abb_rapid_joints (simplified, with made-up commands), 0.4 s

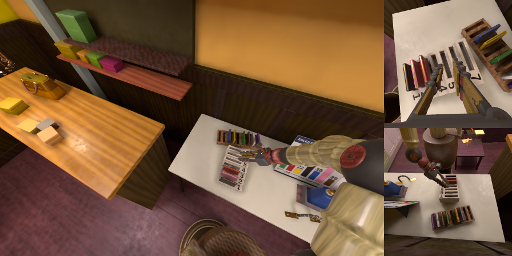R joints -13 24 24 106 -119 -40 -135, 510 269 165, -7 56 -82, 100 10 -1, 23. Torso joints 309. Camera 31 245 971, 42 41 -81, 70 -72 0
MoveAbsJ [-12.6,23.5,23.6,106.0,-119.2,-40.2,-135.2], v10, fine, tool0;
g_MoveTo 23.3;
Set_torso [309.1];

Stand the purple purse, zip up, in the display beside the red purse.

MoveAbsJ [-12.4,25.8,22.9,102.3,-111.1,-33.1,-125.4], v200, fine, tool0;
